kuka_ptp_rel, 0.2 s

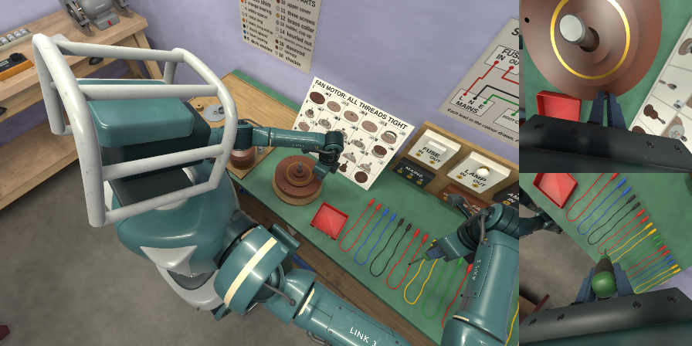R joints 118 83 -111 92 -86 97 -54, 401 -508 272, 0 0 -100, 89 -46 0, 29. L joints 65 -16 -70 45 -126 91 151, 496 -119 92, 0 0 -100, 100 8 0, 8. Torso joints 448. Base. Camera -10 -288 928, 36 37 -85, 67 -74 -3

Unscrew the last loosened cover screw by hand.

R: GRIP(0.4)
L: PTP_REL {A1 0.60, A2 0.08, A3 -1.19, A4 -0.22, A5 1.44, A6 -0.39, A7 -17.31}
L: GRIP(22.9)
